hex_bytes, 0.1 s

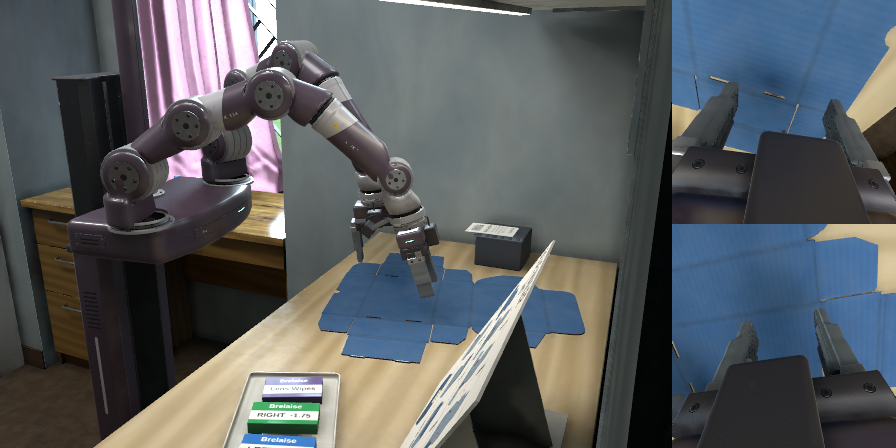R 173 470 1110, 29 95 -6, -23 1 -97, 60. L 96 467 1277, 13 99 4, -97 12 19, 90. Base. Camera 535, 0 30 96, 100 2 0

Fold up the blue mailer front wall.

8078088058008008005C98087FD80480D8078170AE800800800
